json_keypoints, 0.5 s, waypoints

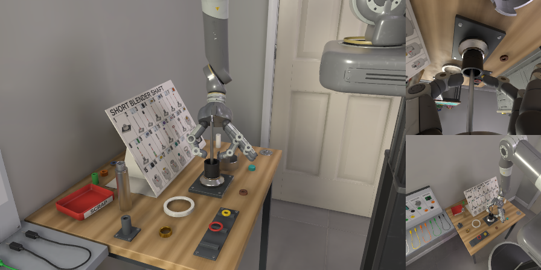R 452 23 878, -12 53 -84, -97 -24 -1, 36, tips 0 -30 158, 30 121 160, 0 28 161, -30 125 157. Base. Camera 155 885 1326, 33 -87 -38, -94 -35 -1
{"arm": {"points": [466.4, -41.0, 978.5, 478.9, 29.5, 878.3, 424.8, 16.4, 877.8], "thumb": [0.0, -30.5, 158.0], "index": [30.3, 121.3, 160.2], "middle": [0.0, 28.5, 160.7], "ring": [-30.3, 124.5, 157.1]}, "base": [0.0, 0.0, 0.000]}

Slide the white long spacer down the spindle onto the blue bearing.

{"arm": {"points": [507.3, -189.2, 981.5, 523.3, -154.5, 864.6, 472.7, -172.7, 864.7], "thumb": [0.0, -30.1, 158.1], "index": [30.3, 125.6, 155.8], "middle": [0.0, 27.5, 160.7]}}
